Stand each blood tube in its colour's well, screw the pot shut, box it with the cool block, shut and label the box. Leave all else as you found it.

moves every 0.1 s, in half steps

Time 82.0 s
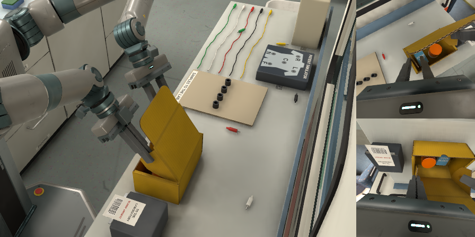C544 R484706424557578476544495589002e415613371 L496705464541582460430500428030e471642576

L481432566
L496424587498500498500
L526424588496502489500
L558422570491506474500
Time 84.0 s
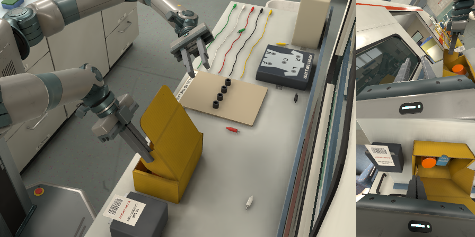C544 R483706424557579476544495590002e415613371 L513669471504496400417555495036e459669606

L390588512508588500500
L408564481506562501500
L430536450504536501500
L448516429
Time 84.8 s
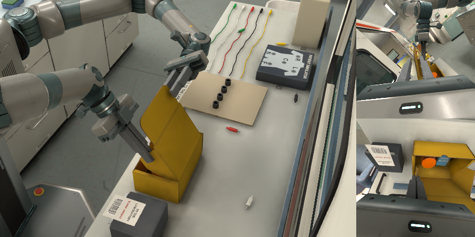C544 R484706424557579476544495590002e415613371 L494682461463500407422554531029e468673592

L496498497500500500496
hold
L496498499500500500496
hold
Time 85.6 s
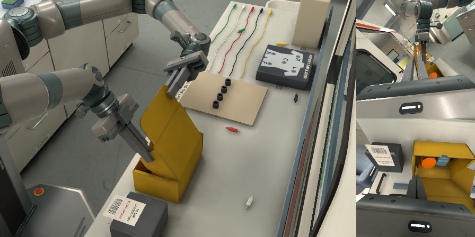C544 R484706424557579476544495590002e415613371 L494682461463500407422554531013e468673592

L498498500500500498497
hold
L496498497500500500497
L496498497500500500500
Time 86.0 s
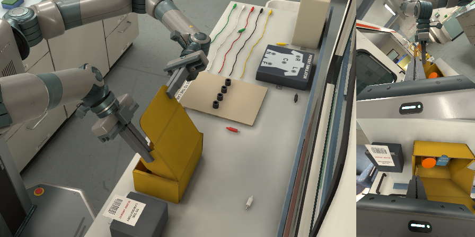C544 R484706424557579476544495590002e415613371 L494682461463500407422555531004e468673592

L496498499500500500497
hold
hold
R498500500500500500511 L498498500
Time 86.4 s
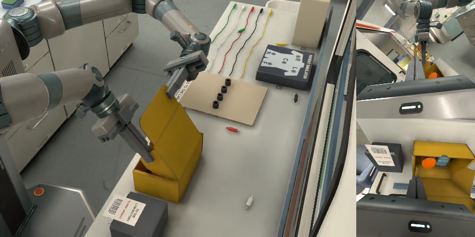C544 R484706424557579476544495590002e415613371 L493682461463500407422555531002e468673592

R496498499
R483478503 L500498498500498500506
R467456502
R453438479 L498498500
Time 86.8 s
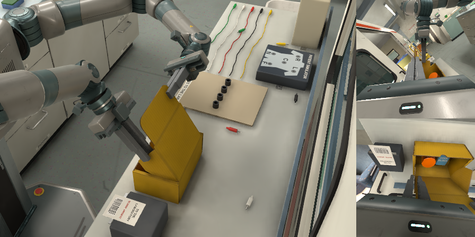C544 R481702424557579476544495590013e414611371 L494682461463500407422555531002e468673592

R447436449500498502500e423474445
R460446444495484507500e421484434 Le503494496
R479456459489466514500e434494443 L494500497500500498500
R498464489484448521500e459502460 L490504500493500482500
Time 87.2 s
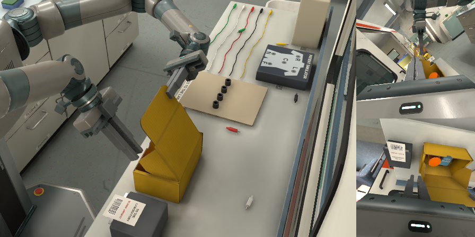C544 R475694417556580480534500594013e402607362 L494682461464500407422555530002e468672593

R508468510479436525500e478504476 L483512505485500461500
R514470523479430526500e494506489 L476522510477502441500
R515472527479428526500 L473528511471502425500
R517474530479428526500 L474536509467502414500
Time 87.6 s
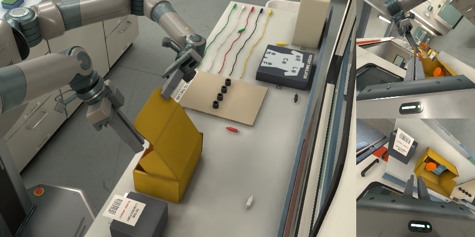C544 R477689420549587490495514599013e399608359 L490685462464500407445581522002e467677595

R517476530477428526500 L478540508465500406500
R516480532476428528500 L482546507462500401500
R516484536476428528525 L487548504460500399500
R521486553476428528500 L494550501460500399500
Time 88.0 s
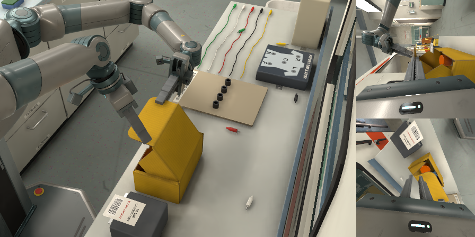C544 R481686426537593496453523586036e403610361 L487693463463500407496600501002e465687597

R527490574479428526540e574510569 L498550500462498401500e491564492
R533500596479428526529e588512594 L505546497463498405500
R535510606479428526525 L509542496466498410500
R536524602479432525500 L511536494470500421500
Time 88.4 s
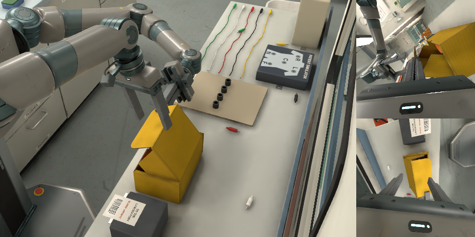C544 R486686441523597496420521556087e416612374 L488700463463500407547586481002e463697595

R532538588482442521496 L513528494474500432500
R526554558487462514500 L509518496484500454500
R519568528493480507496 L505510497490498476500
R513572507498492502496
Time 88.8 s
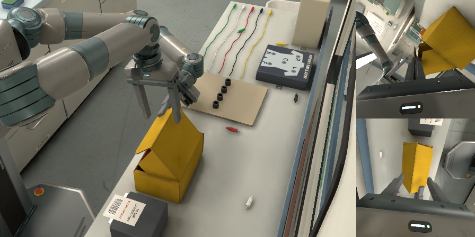C544 R491695451516598493409518537079e428618387 L490703463463500407567570474002e463703593

R509566496500498498496
R505546495
hold
hold
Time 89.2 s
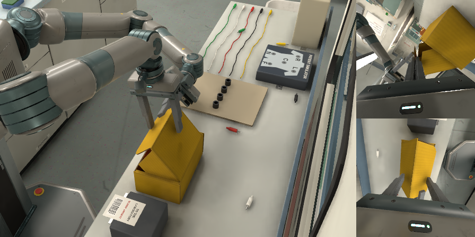C544 R492703450517598493409518536077e431623387 L490703462463500407567569474002e463703593

R498500500500500500500
hold
hold
R500498500500500498496
hold
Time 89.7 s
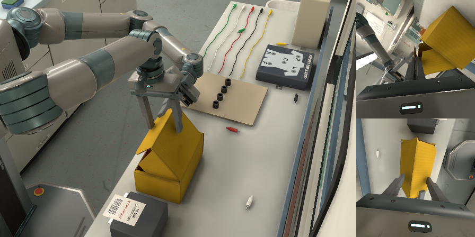C544 R492703450517598493409518536077e431623387 L490703462464500407567569474002e463703593

R500498502
L498498498500500500512
hold
R498498498500500500496 L501498504
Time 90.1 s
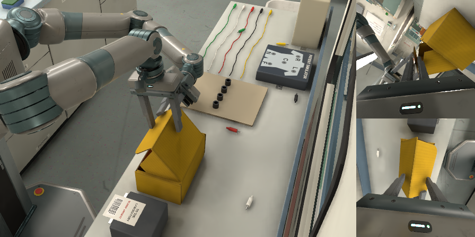C544 R492703451517598493409518536069e431623387 L490703462463500407567569474014e463704593

L512498533
R498498498500500498497 L531500563502500500500
L565508565509500498500
L599516545515500495500e531470465
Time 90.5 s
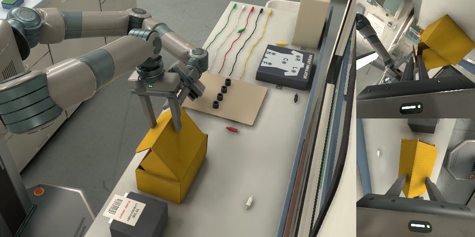C544 R493702451518598494409519536067e431622387 L496704471463502407567569475014e462703596

L631526509522502492500e559462415
L643532478526502491500e574458378
L636536457526502491500e574458355
L620540447526502491500
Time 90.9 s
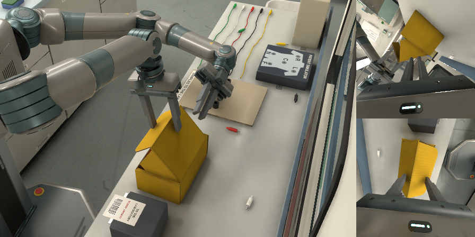C544 R493703451518598494409519536067e431622387 L519710469462515409570569483014e472696580

L605542442524502490500
L569554426
L527574403511500494500
L481576407
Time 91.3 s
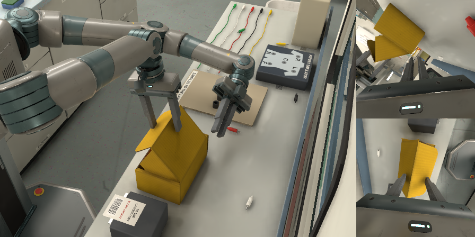C544 R493703451518598494409519536066e431622387 L530720457462525411572568488014e479694556

R496502499498498500496 L449558435
R498506498494500489500 L446530472
R498514500487500471496e489472514 L463512493
R498520500482500454500
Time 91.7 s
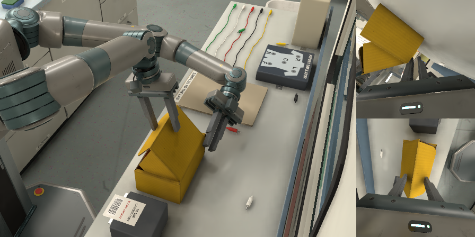C544 R493704451526596489411528535059e430620388 L523725451463526411573567489014e478698558

R498522500479498447496
R496522499481498448500 L493502497
R494522501482500454496
R491522502485500461500
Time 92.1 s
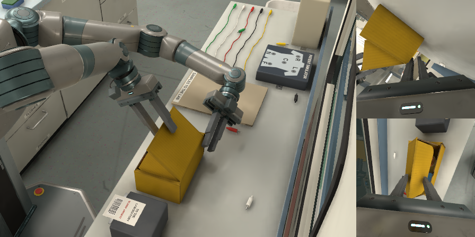C544 R492708451552583479423556530052e428613393 L523725451462526411573568489014e478699558

R491520502490500470496
R491516502494498480500
R492512500498498491497
R492510500500500500500
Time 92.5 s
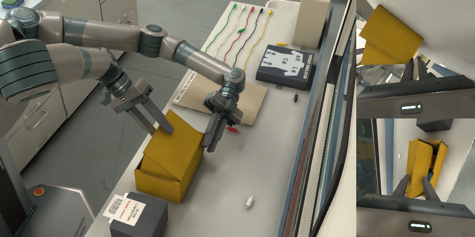C544 R491710451561576477430565528046e429613398 L523726451462526411573568489014e478699558

R491510502502500509496
R489508502505500515500
R489508502506500520507e499508484
R487508504511500527500 L510488514
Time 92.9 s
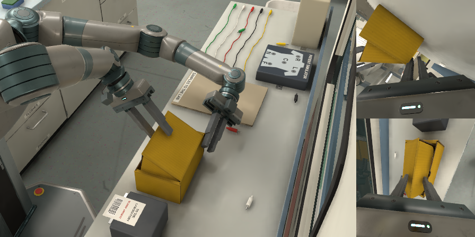C544 R490712452555581478425559529051e429614397 L523726451462526411573567489014e478699558

R483506505514500535505 L527476542
R478508506516500542500 L536458570498500502500
R476508508518498544500 L530446591496500501500
R476510508516498536500 L495440591491498504500
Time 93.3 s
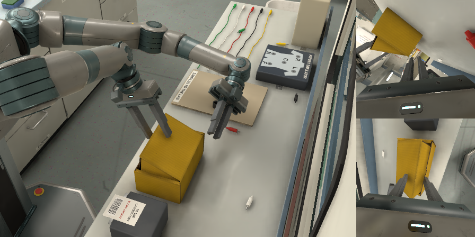C544 R487713453536592486414539534056e429617392 L528719462462524411572568488014e478696560

R480512506512500525500 L450440580485498505500e469500610
R480514506505500515500 L408446568480498508500
R483518505504500511500 L382444565476498508500
R485520503504500511497 L370442563474498509500
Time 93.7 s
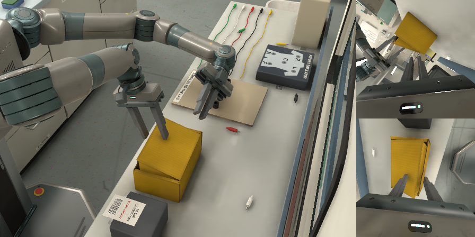C544 R485716454527596489411529535056e431620390 L515711474463513408570569482014e471697582

R487520502506500513497 L373444559474498509500
R487518502506500513500 L389450550478500508500
R489518502506500513500 L425466533485500505500
R492516500506500513500
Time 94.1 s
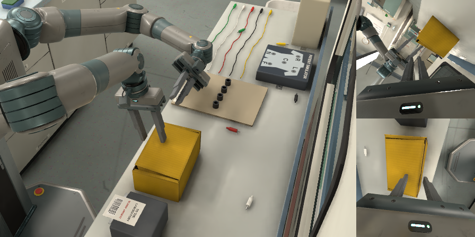C544 R483719454520598492409522536053e432624388 L498703482464501407568569475014e459701601

R494516499506500513500
R494514499506500513500 L494498499
hold
hold
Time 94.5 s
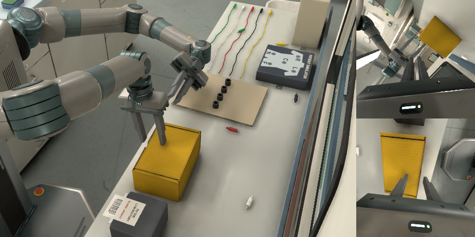C544 R483721455514599495408515536053e434627387 L498703482464500407567569474014e458701602

hold
hold
hold
hold
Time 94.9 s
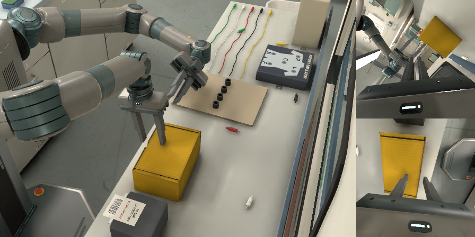C544 R483721455514599495408515536053e434628387 L498703482464500407567569474014e458701602

hold
hold
L498498498
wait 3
R496474499500500500503e495488503 L474502507497488483500
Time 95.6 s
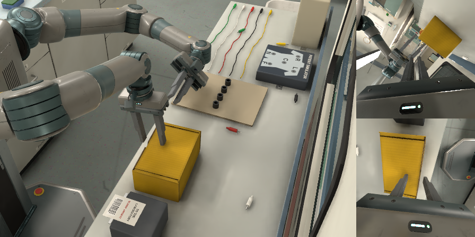C544 R483721455514599495408515536053e434628387 L498703482464500407567569474014e458701602

R494448499500498502506e487476502 L449504521495476464500
R497422495500492502500e481468494 L424506536492462444500e399488613
R498412489500482502497e480474488 L410506544491454431500e377482621
R506426479499466504500e486490477 L409506538491452429500
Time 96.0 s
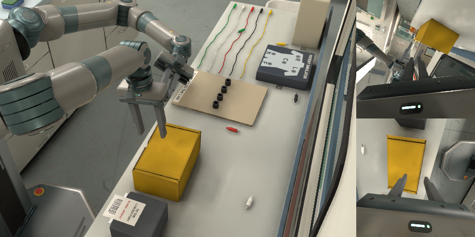C544 R482711454513599495406514532058e431623387 L488704487482503402586548486014e444700617

R514446470499450506496e491506472 L415506529491454431500
R521464463499438508497 L424506512493458431500
R524470460499432508496 L429506497493462427503e423518542
R526470458499428508500 L434508471500474423500e461530515
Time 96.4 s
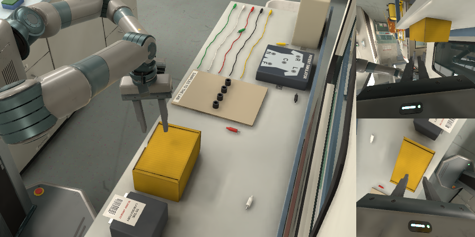C544 R486703449511599498401511502050e429624381 L475706490508500400599510508017e427699630

R525470456499426508496 L435512445508488416503e504532489
R524470458497430507500 L444514422514498417500e545526466
R522474461497438506500 L456514412516504426500e572508451
R519476465497444506497 L467512408515506434500
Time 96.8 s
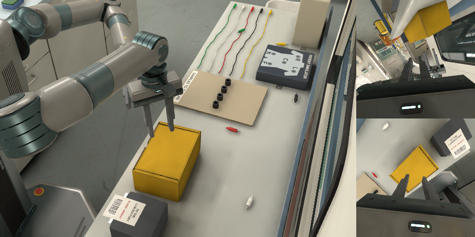C544 R490698442506600500407506463046e430628378 L466708480514501401593465512020e430703627

R517478466499446506500 L471510407516506438500
R517476466499446506500 L472510403516506438500e610462423
R517476465499446506497 L470512399516504436505e614458412
R519476465497444506500 L470518389520504428500e623452389
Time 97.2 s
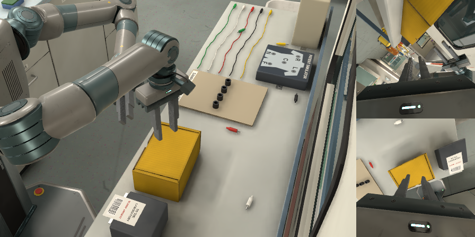C544 R493695437502600501423503436040e431631377 L462710464512504401575434506026e447699615

R519476465497444506500 L466520378521504421500
R513482474497456504500 L466520369522506415500
L465520365523506413505
L465522365522506417500e612406297
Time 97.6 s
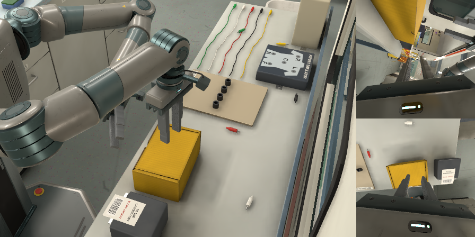C544 R496692433500600500442500418040e432632377 L457713443512509401537407496030e468690591

L462526367520504424500e595390276
L464532369516502446500e569422285
L465538371e543466305
L470538389504500489500
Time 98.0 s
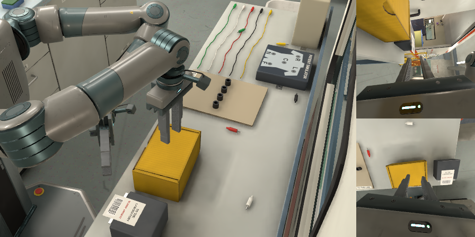C544 R496692432500600500443500418040e432632377 L451718421514514402503401487030e481678556

L474534410
L483522442
hold
hold
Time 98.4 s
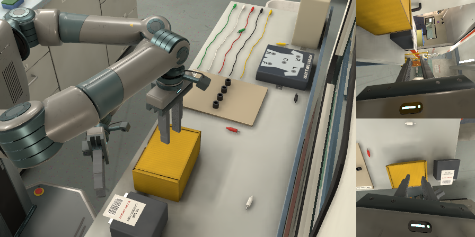C544 R496692432500600500443500418040e432632377 L448723409514514402502401486030e482681540

hold
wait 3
L497498504
hold
hold
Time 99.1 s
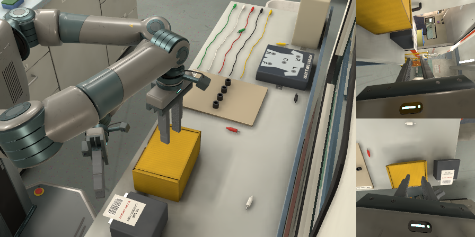C544 R496692432500600500443500418040e432632377 L448723409514514402502401486030e482681540

hold
hold
R500498500 L509498483e501484484
L520498467e502468468
L531498455
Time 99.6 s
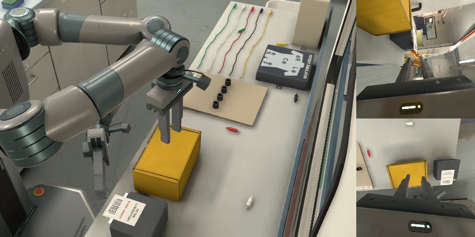C544 R496692432500600500443500418040e432632377 L450723407514514402502401486030e482679538

L536500452
L535498456
L531498463
L521498475
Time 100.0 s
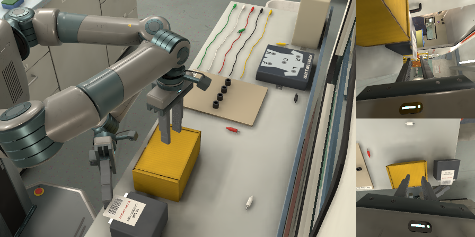C544 R496692432500600500443500418040e432632377 L455723400514514402502401486030e482677533

hold
hold
hold
L498498502500500500497
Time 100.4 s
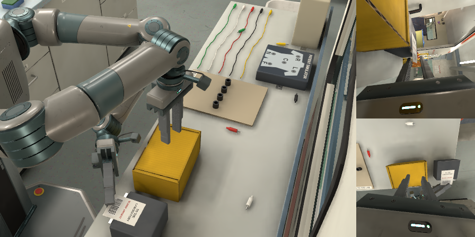C544 R496692432500600500443500418040e432632377 L457723398514514402502401486030e482677532

hold
L498498502500500500497
hold
L498498500500500498497
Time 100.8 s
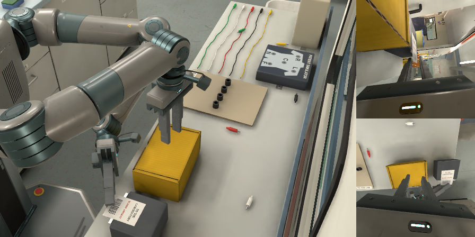C544 R496692432500600500443500418040e432632377 L457723398514514402502401486024e482677532

hold
L498498500500500500497
hold
L498498502500500500497
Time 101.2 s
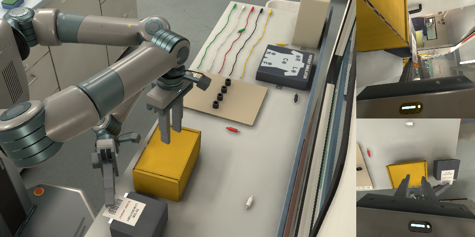C544 R496692432500600500443500418040e432632377 L457723398514514402502401486018e482676532

hold
L498498502500500500497
hold
L498498500500500500497
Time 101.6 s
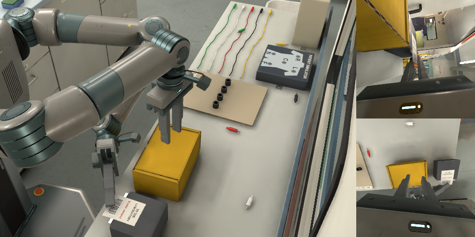C544 R496692432500600500443500418040e432632377 L457723398514514402502401486012e482676532

hold
L498498502500500500497
L498498502
hold
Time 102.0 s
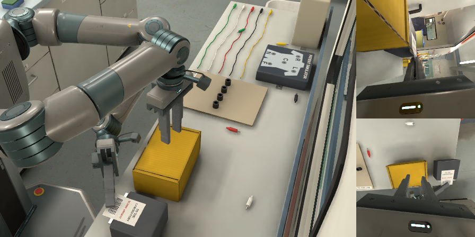C544 R496692432500600500443500418040e432632377 L457723398514514402502401486003e482677532

hold
L489482506500502498500
L483462513
R496498501 L483440527
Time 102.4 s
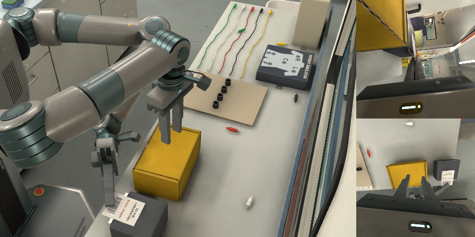C544 R497692432500600500443500418040e432632377 L456721399513514402502401486001e482675533

L494426544500500498497
L518428567
L529444571
L527466552
